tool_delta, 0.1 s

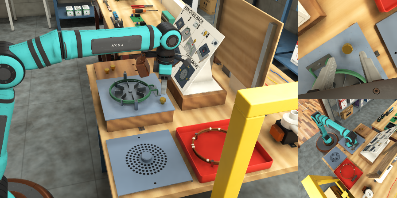R 78 647 974, 0 100 0, -6 0 -100, 45. Camera 1649, 2 59 81, 100 -3 0

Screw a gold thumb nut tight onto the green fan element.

R499500516
